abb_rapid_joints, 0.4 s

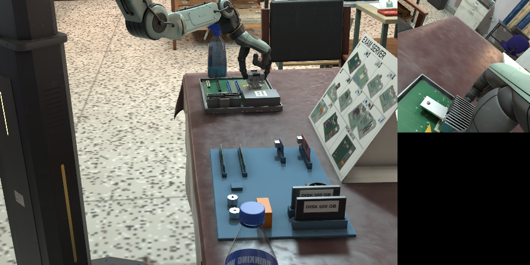R joints -6 24 67 -29 -66 52, 731 -13 836, 2 -1 -100, 76 -65 1, 32, tips 19 20 149, 19 88 150, 8 55 76, -13 51 67. Torso joints 730. Base. Camera -670 -1157 1398, 64 66 -40, 71 -70 -2
MoveAbsJ [-5.7,24.4,67.4,-28.8,-66.3,52.4], vmax, fine, tool0;
g_MoveTo 32.5;
Set_thumb [18.6,19.9,148.7];
Set_index [19.2,88.4,149.7];
Set_middle [7.9,54.6,75.5];
Set_ring [-13.5,51.3,67.1];
Set_torso [730.4];
Set_base [0.0,0.0,0.0];

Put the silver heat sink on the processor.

MoveAbsJ [-5.6,24.4,66.1,-29.0,-65.3,52.8], vmax, fine, tool0;
g_MoveTo 17.0;
Set_thumb [20.4,48.8,142.7];
Set_index [23.3,60.5,142.7];
Set_middle [7.9,54.6,75.4];
Set_ring [-13.5,51.4,67.0];
